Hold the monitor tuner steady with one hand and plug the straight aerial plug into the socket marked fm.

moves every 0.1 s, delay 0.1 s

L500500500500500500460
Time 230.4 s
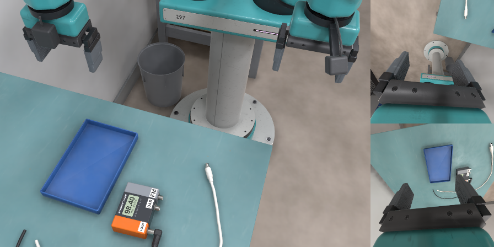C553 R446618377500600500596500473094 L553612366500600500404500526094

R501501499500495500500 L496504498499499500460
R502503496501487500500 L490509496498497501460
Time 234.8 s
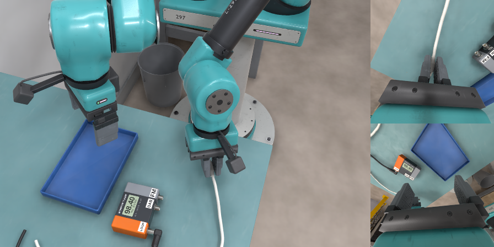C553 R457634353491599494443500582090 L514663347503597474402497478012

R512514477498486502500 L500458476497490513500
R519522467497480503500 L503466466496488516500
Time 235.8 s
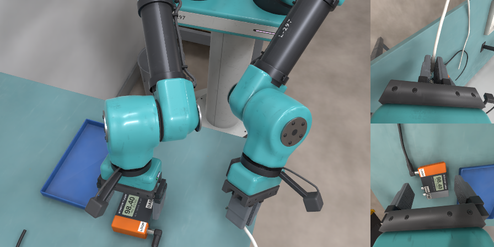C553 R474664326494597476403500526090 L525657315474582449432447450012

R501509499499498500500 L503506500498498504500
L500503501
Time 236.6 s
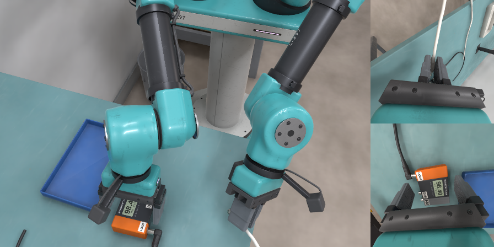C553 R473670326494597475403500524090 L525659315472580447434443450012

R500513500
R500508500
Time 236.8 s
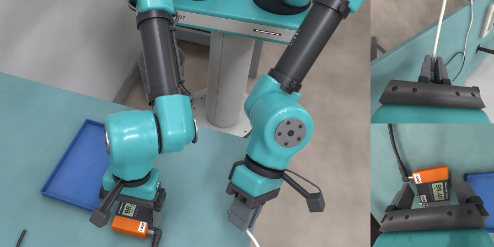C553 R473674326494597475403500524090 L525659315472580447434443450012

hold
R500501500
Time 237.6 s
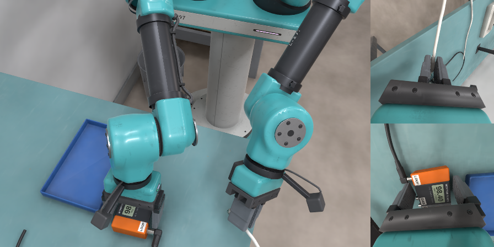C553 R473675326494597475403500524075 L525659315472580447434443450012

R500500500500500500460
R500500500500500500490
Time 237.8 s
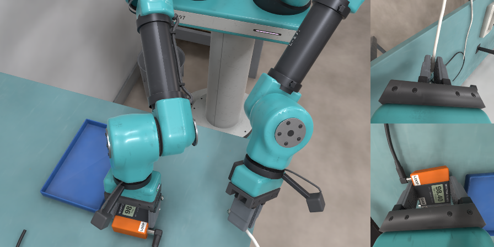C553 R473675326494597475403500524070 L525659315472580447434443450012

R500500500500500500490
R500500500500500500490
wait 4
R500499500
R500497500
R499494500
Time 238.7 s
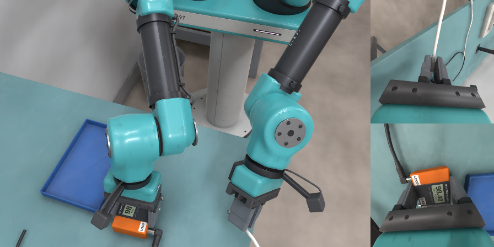C553 R473675326494597475403500524070 L525659315472580447434443450012

R499491501
R499489502502502500500
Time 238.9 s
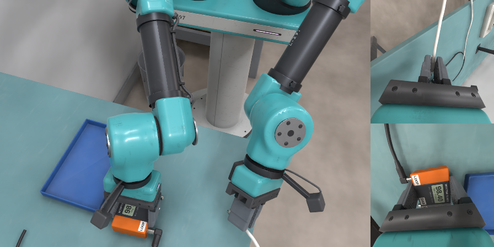C553 R473673326494597475403500524070 L525659315472580447434443450012

R498487504503505499500
R497488506505509498500
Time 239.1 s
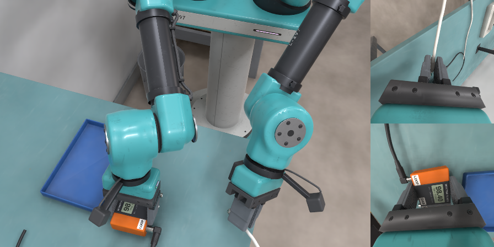C553 R473672326494597476403500525070 L525659315472580447434443450012

R496489507507512498500 L499499500
R497492508508513497500 L493500501
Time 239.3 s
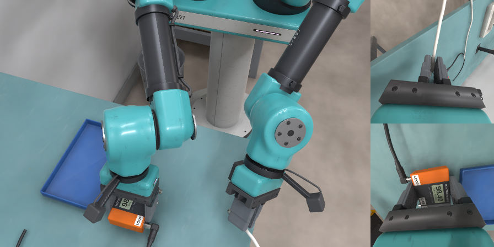C553 R472669328494598481406500534070 L525659315472580447434443450012

R496492509508513497500 L485500502
R495493510508513497500 L472500505
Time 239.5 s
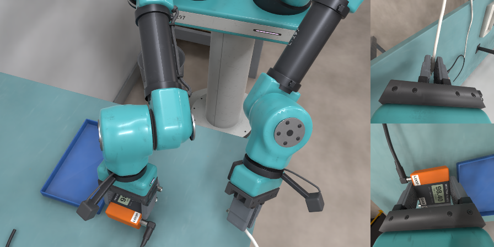C553 R471667330494599487410500543070 L523659315472580447435443450012

R495495510507513496500 L462500508
R494495511507513495500 L455500511
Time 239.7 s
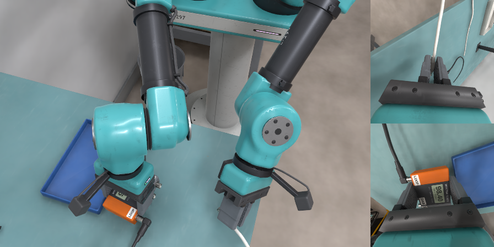C553 R470665332496600493414500552070 L516659317472580447435443450012

R495495511507513495500 L456499513
R495496511507513495500 L460500516
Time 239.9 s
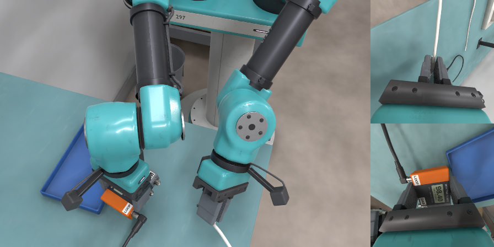C553 R469665334498600497419500558070 L509659319472580447434443450012

R495497510507513495500 L466500516
R496498509506513494500 L474499516
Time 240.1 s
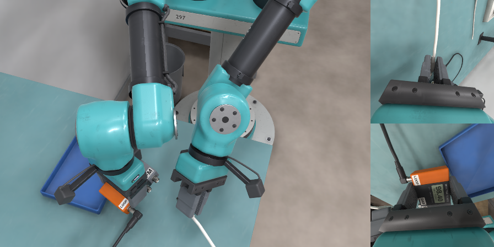C553 R468664337503600504426500568070 L498659323472580446434443450012

R498498508505512494500 L481500514
R498498505504509495500 L488500511
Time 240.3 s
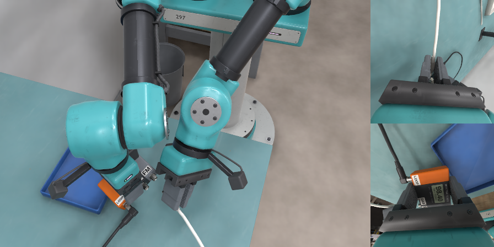C553 R467664338508599507433500575070 L493659326472580446435443450012

R499499503503507496500 L493501507
L498500503
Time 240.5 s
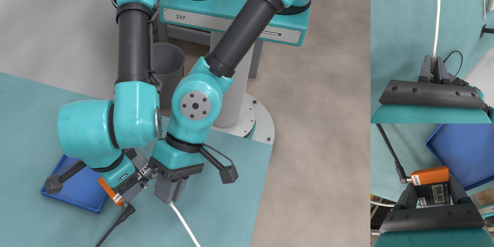C553 R467663339512599509438500579070 L491659328472580446435443450012

R500499501501501500500
R500499500
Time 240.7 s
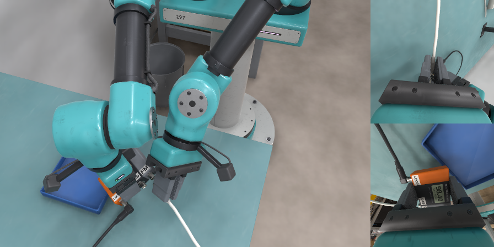C553 R467663340513599510440500580070 L490659329472580446434443450012

L500500500
R500500500
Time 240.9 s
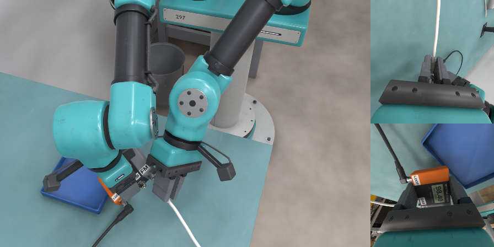C553 R467663340513599510440500580070 L490659329472580446435443450012

L500500500500500499500
hold
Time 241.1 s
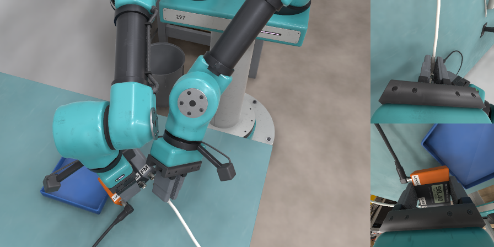C553 R467663340513599510440500580070 L491659329472580446434443450012

hold
hold
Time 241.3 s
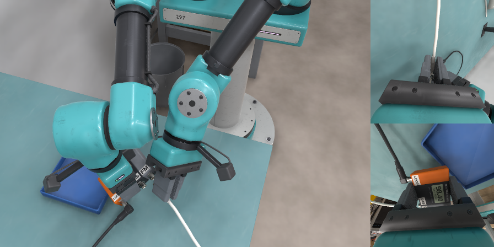C553 R467663340513599510440500580070 L490659329472580446434444450012

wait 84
L500498502500499501500
L500496504
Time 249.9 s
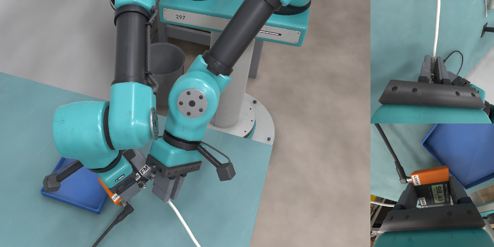C553 R467663340513599510440500580070 L490659329472580446434444450012

L500497504
L499499503
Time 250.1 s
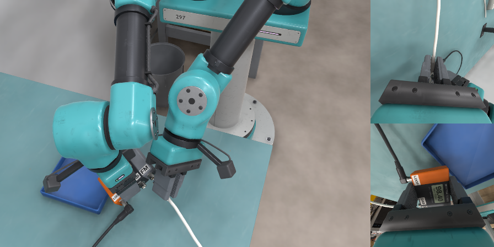C553 R467663340513599510440500580070 L490658330472580446435443450012

L498500502
L498500502
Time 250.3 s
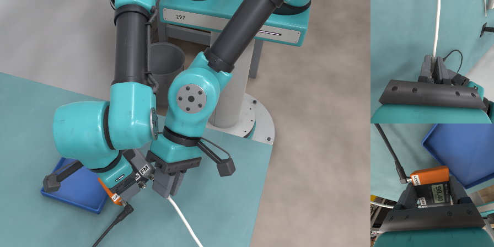C553 R467663340513599510440500580070 L490658330472580446435443450012

L498500502
L498500503
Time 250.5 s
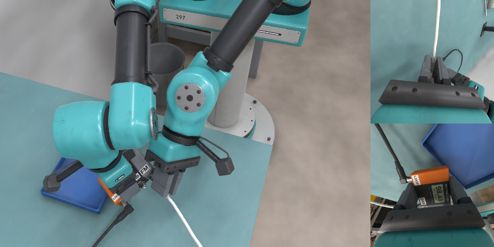C553 R467663340513599510440500580070 L490658331472580446435443450012

L498500503
L497500503
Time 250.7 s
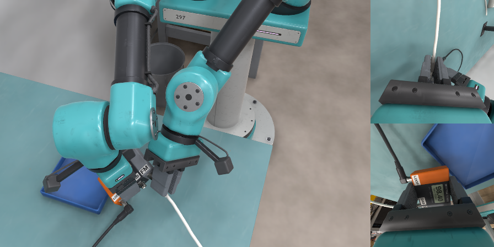C553 R467663340513599510439500579070 L489658331472580446435443449012

hold
hold
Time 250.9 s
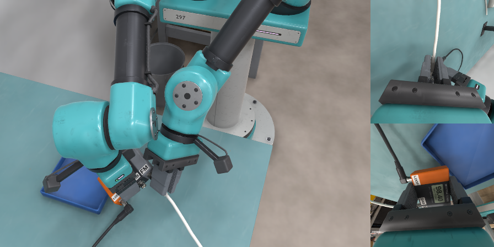C553 R466663340513599510439499579070 L489658332472580446435443449012

hold
L497499504
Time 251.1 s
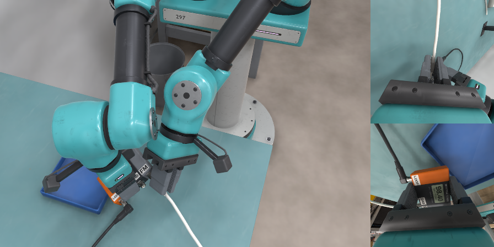C553 R466663340513599510439499579070 L489658332472580446435443449012

L495499507
L494500508
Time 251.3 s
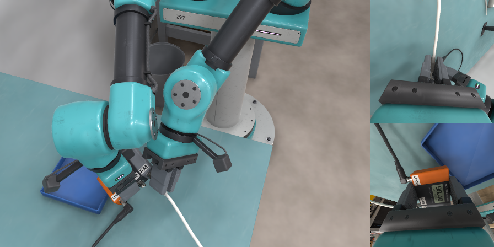C553 R466663340513599511438499579070 L489658333473579446435443449012

L493500508
L493500508
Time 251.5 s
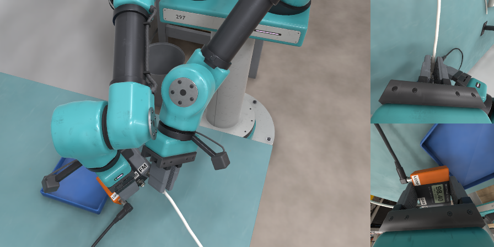C553 R466663340512599511438499578070 L488658333473579445435443449012

L493500509
L494500507
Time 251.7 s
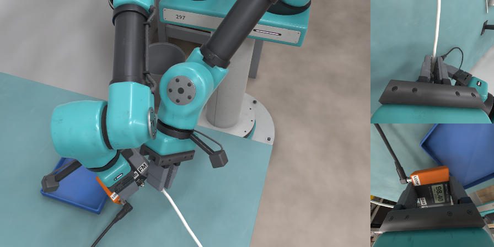C553 R466663340512599511438499578070 L488658334473579445435443449012

L495500505
L498500502
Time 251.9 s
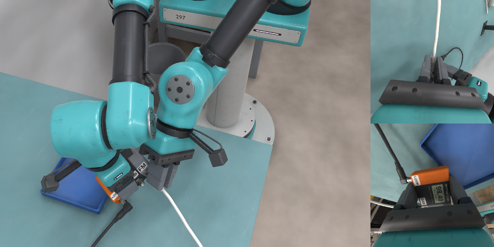C553 R466663340512599511438499578070 L487658334474579445435443449012

L501500498
L503500496
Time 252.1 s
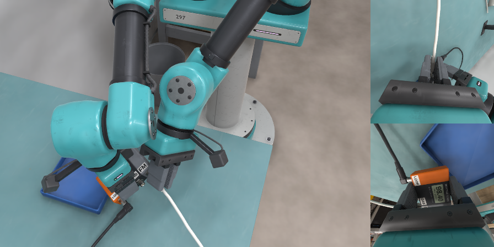C553 R466663340513599511439499579070 L488658333473579446435443449012

L504500495
L503500496
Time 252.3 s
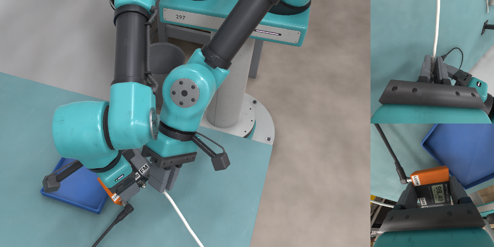C553 R467663340513599510440500580070 L489658333472580446435443450012

hold
hold
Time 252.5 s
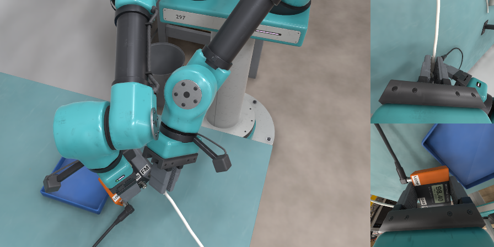C553 R467663339513599510440500580070 L489658332472580447435443450012

L500500499500499500516
L499500500
hold
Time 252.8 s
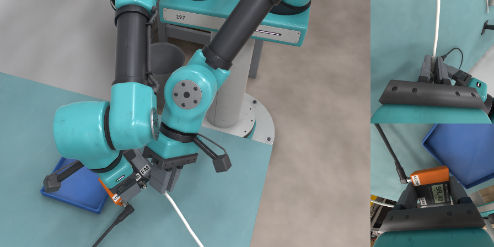C553 R467663340513599510440500580070 L489658332472580447435443449018

hold
hold
